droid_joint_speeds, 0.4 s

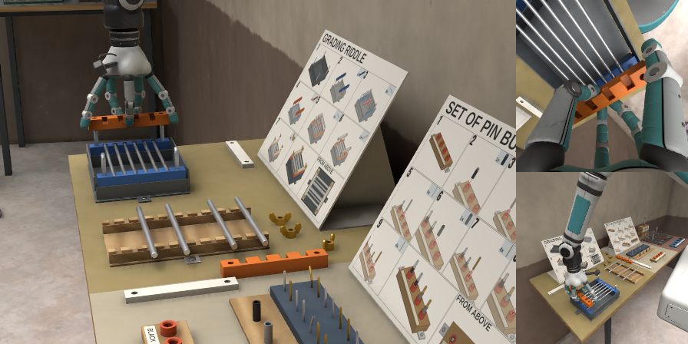R joints -18 45 109 -4 28 -62, 521 140 101, -3 -4 -100, 13 99 -4, 21, tips 0 -19 146, 89 -29 146, 11 15 146, -11 15 145, -89 -29 145. Torso joints 861. Base. Camera 145 -1547 578, 34 88 -33, 93 -37 -1

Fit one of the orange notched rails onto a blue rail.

[0.00, 0.08, -0.03, -0.01, -0.05, 0.00, 0.96, 0.000, 0.000, 0.000, 0.000, 0.000, 0.000, 0.004, -0.001, 0.000, -0.005, -0.001, 0.002, 0.000, 0.000, 0.000, 0.000, 0.000, 0.000, 0.000]
